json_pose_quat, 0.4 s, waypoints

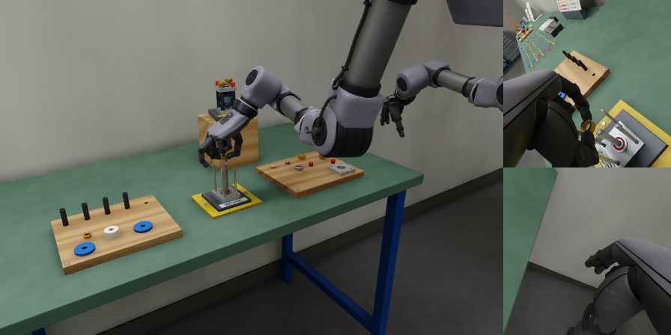R 612 -204 945, 4 -22 -97, 99 -12 7, 96, tips 15 -12 123, 26 105 124, 5 106 125, -16 106 122, -40 102 103. L 447 432 976, 0 0 -100, -1 -100 0, 5, tips 15 -32 108, 22 -58 110, 5 -45 63, -16 -99 112, -28 -40 51. Base. Camera -494 620 1365, 88 -25 -40, -28 -96 -3
{"right": {"position": [0.612, -0.204, 0.945], "rotation": [0.097, 0.745, 0.657, -0.056], "gripper": 0.096, "thumb": [0.015, -0.012, 0.123], "index": [0.026, 0.105, 0.124], "middle": [0.005, 0.106, 0.125], "ring": [-0.016, 0.106, 0.122], "little": [-0.040, 0.102, 0.103]}, "left": {"position": [0.447, 0.432, 0.976], "rotation": [0.001, 1.000, -0.003, 0.001], "gripper": 0.005, "thumb": [0.015, -0.032, 0.108], "index": [0.022, -0.058, 0.110], "middle": [0.005, -0.045, 0.063], "ring": [-0.016, -0.099, 0.112], "little": [-0.028, -0.040, 0.051]}, "base": [0.000, 0.000, 0.000]}

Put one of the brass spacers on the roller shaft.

{"right": {"position": [0.612, -0.203, 0.945], "rotation": [0.095, 0.742, 0.661, -0.057]}, "left": {"position": [0.447, 0.434, 0.966], "rotation": [0.002, 1.000, -0.003, 0.001], "gripper": 0.000, "thumb": [0.017, -0.039, 0.106], "index": [0.021, -0.050, 0.106], "ring": [-0.016, -0.098, 0.112]}}
